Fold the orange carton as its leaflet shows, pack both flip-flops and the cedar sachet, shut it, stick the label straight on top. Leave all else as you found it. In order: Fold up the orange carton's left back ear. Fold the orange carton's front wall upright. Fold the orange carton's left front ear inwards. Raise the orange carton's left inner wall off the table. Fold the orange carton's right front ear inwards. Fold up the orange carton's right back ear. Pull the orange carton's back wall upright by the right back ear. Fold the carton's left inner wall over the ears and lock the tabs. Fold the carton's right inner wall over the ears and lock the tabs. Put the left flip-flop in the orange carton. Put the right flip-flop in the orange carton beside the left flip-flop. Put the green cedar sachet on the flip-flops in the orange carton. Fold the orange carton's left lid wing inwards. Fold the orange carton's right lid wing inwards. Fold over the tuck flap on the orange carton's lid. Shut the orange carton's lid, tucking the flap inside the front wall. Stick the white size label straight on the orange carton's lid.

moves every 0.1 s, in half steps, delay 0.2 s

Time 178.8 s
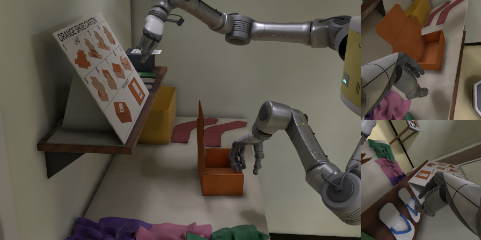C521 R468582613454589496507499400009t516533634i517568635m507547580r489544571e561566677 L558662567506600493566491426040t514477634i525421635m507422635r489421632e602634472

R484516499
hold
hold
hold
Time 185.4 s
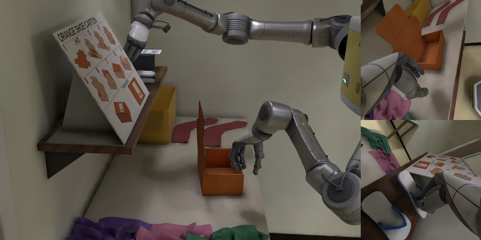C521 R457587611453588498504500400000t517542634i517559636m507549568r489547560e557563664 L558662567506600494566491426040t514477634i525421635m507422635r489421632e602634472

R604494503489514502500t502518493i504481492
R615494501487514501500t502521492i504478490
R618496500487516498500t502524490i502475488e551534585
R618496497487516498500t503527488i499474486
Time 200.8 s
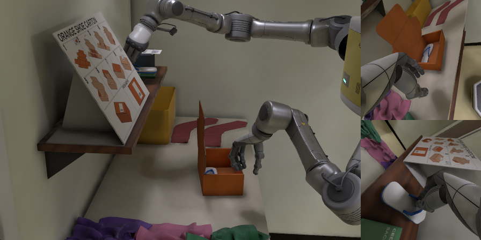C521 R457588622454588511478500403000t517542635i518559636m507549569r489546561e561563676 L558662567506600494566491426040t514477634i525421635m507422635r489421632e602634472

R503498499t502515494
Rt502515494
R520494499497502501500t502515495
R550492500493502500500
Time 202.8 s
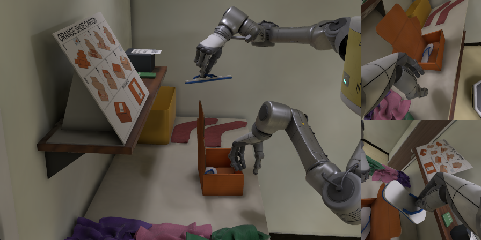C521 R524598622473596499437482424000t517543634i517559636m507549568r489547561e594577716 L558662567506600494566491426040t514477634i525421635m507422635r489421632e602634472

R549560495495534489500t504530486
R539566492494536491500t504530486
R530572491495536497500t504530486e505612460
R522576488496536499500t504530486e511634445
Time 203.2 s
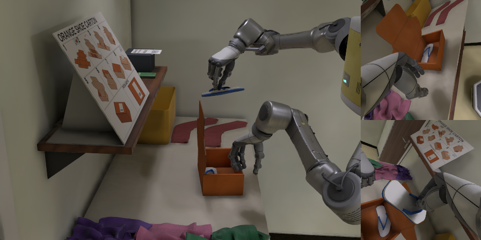C521 R537612621482598500417485446000t517543634i517559636m507549568r489547561e597590716 L558662567506600494566491426040t514477634i525421635m507422635r489421632e602634472

R519580489497538498500t504530486e514620444
R516582491498538499500t504530486
R510586492503538499500t504530486
R502592494507536497500t504530486
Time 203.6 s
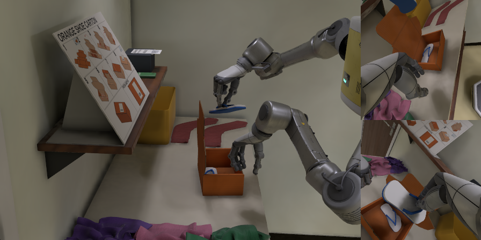C521 R540626620483599501407484468000t517543634i517559636m507549568r489547561e599610708 L558662567506600493566491426040t514477634i525421635m507422635r489421632e602634472

R496598495509534494500t504530486
R489600498512534493500t504530486e501550448
R487594501514532493500t504530486e496540452
R487582501512528493500t504530486e496534456
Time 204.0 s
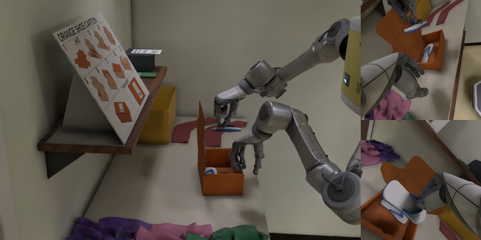C521 R540646619487599508401488493000t517543634i517559636m507549568r489547561e602625697 L558662567506600493566491426040t514477634i525421635m507422635r489421632e602634473

R493560500508520496500t504530486
R498528499t504530486
Rt504530486
Rt503523491i505476489r500500499
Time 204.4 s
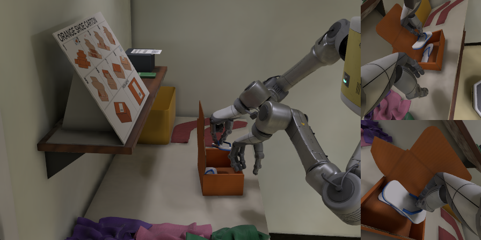C521 R538661620493598517401492510000t517543634i517559636m507549568r489547561e602633688 L558662567506600494566491426040t514477634i525421635m507422635r489421632e602634473

Rt502514495i503484494m500500499
R502514501t502514495
R504542501503500499500t502514495i503485494
R507570500t502514495
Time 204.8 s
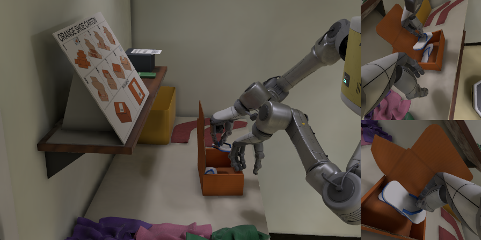C521 R538663620493598517401491510000t517543635i518559636m507549567r489547560e603633688 L558662567506600494566491426040t514477634i525421635m507422635r489421632e602634472

R508584498504500501500e521518495
R510582500504500501500t502517494i502483493m500500501
R507568500504500501500t503520492i503480491
R506552502503500499500t503523491i503477490
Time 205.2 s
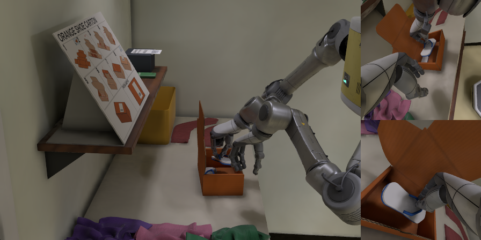C521 R539677620494598520401492509000t517542635i519559636m507549567r489547560e606637687 L558662567506600494566491426040t514477634i525421635m507422635r489421632e602634472

R504540501503500499500t504526489i505475488
R504530498503500499500t503524490i504477489
R504526498504500501500t503515495i502485494m500500499
R504520501i502485494
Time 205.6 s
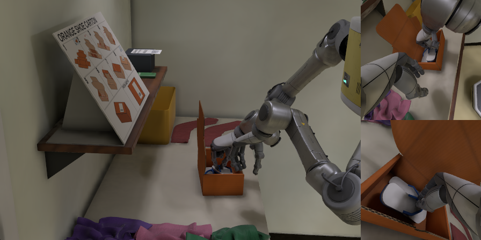C521 R540688620494597523401492509000t517543635i518559636m507549568r489547560e609640685 L558662567506600494566491426040t514477634i525421635m507422635r489421632e602634472

hold
hold
hold
Rt502508498i501493498
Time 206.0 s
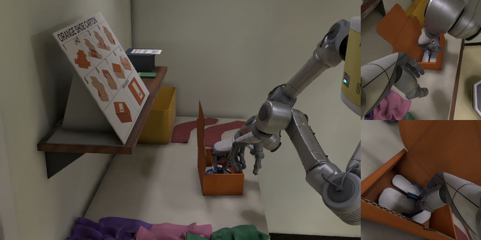C521 R540691620494597524401491509000t517542635i518559636m507549567r489547560e610641684 L558662567506600494566491426040t514477634i525421635m507422635r489421632e602634472

Rt500501500i501500500
Rt500499500i500501500
hold
Rt500499499i500500499
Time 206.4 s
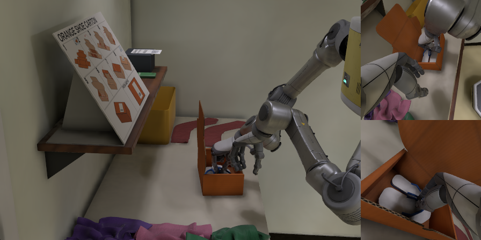C521 R540691620494597524401492509000t517541635i519560636m507549567r489547560e610641684 L558662567506600494566491426040t514477634i525421635m507422635r489421632e602634472

Ri500501500
Rt499495500i499505500m500500501r500500501
Rt499494500i498508500m500500502r500498505
Rt499495500m500499507
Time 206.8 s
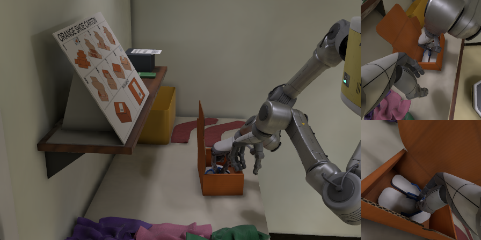C521 R540691620494597524401492509000t517539635i518561636m507549567r489547560e610641684 L558662567506600494566491426040t514477634i525421635m507422635r489421632e602634472

Rt500498500i499502500m500497507r500499506
Rm500499508r500499506
Rt500501500r500499506
Rm499501504r500499504
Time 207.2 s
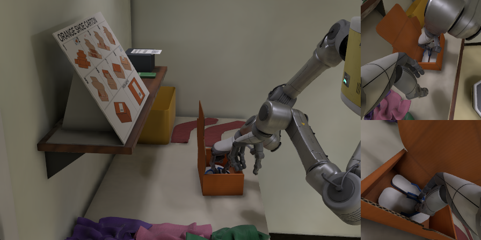C521 R540691620494597524401492509007t516534635i517567636m507546575r489545567e610641684 L558662567506600494566491426040t514477634i525421635m507422635r489421632e602634472

hold
Rm500500502
Rm500500502
hold
Re492494502
R502494501
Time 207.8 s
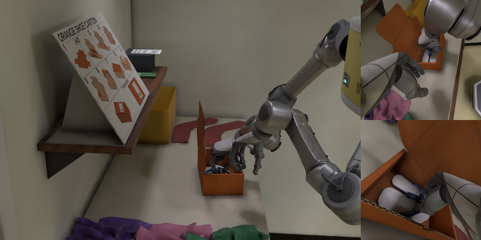C521 R540691620494597524401492509006t516535635i517567636m507547580r489544571e610641684 L558662567506600494566491426040t514477634i525421635m507422635r489421632e602634472

R502486501
R503480499
R504470498
R507460500
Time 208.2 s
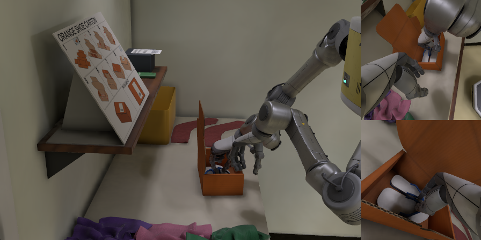C521 R540689620494597524401492509006t516535635i517567636m507547580r489544571e609640685 L558662567506600494566491426040t514477634i525421635m507422635r489421632e602634472

R515446503496498502500
R527436511489492505500e513482538
R540428515483488510500e527474560
R549424521479486513500
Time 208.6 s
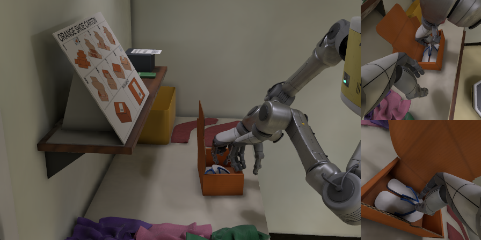C521 R542680620493597522401491508006t516535635i517567636m507547580r489544571e609639686 L558662567506600494566491426040t514477634i525421635m507422635r489421632e602634472

R552424523477484513500
R549428521478484512500
R537446513483488508500
R518474505
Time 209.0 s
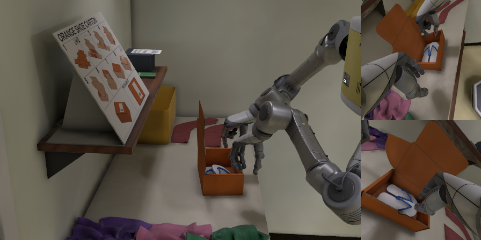C521 R552665624482598506402482500006t516535635i517567636m507547580r489544571e618633700 L558662567506600494566491426040t514477634i525421635m507422635r489421632e602634472

R504494501
hold
hold
hold
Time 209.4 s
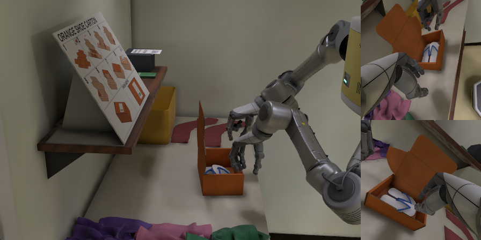C521 R555660625480598500402480497006t516535635i517567636m507547580r489544571e623630706 L558662567506600494566491426040t514477634i525421635m507422635r489421632e602634472

hold
R504500501
hold
hold
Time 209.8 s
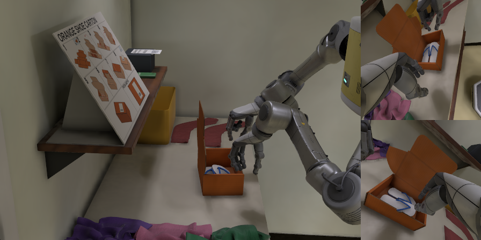C521 R555660625480598500402480497006t516535635i517567636m507547580r489544571e623630706 L558662567506600494566491426040t514477634i525421635m507422635r489421632e602634472

hold
Rt500498500i500504500
Rt497481502i499525500m499504511r500500506
Rt493456498i499551492m498530535r498509528
Rt491440488i503563481m497572538r496547549
Rt493446480i505549478m499588518r497590533
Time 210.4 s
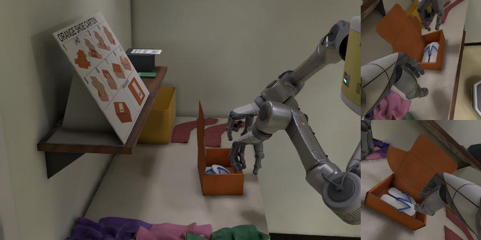C521 R555660625480598500402480497014t515530635i517573636m506548583r489543572e624630706 L558662567506600494566491426040t514477634i525421635m507422635r489421632e602634472

Ri507526484m501565497r500584510
Rt499486489i506511491m503528490r502550491
Rt500496495m502509495r503516492
Rt500498497r502509494
